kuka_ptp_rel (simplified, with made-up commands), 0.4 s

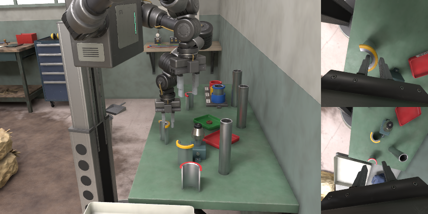R joints 120 36 -124 123 -65 12 -138, 451 -261 330, 0 0 -100, 76 65 0, 42. L joints 76 -12 -118 104 -68 -19 133, 308 -29 89, 0 0 -100, 95 31 0, 26. Torso joints 926. Base. Camera 657 -1190 646, -29 89 -36, 95 30 -4

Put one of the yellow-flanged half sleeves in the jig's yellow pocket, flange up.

R: PTP_REL {A1 0.01, A2 0.02, A3 0.00, A4 0.05, A5 0.00, A6 -0.02, A7 0.03}
L: PTP_REL {A1 0.63, A2 -0.04, A3 0.56, A4 0.80, A5 -0.54, A6 0.40, A7 0.79}
L: GRIP(9.7)
